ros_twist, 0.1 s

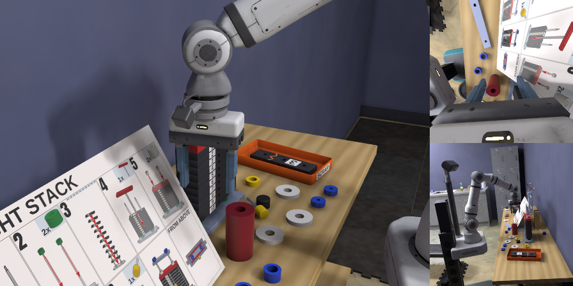R 503 124 1016, 1 -1 -100, 100 -7 1, 68. Camera 347 801 1378, 19 -90 -39, -98 -21 0

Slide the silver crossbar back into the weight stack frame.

twist: {linear: {x: -0.065, y: 0.192, z: -0.122}, angular: {x: -0.01, y: -0.04, z: 0.17}}
gripper: {position: 0.068}
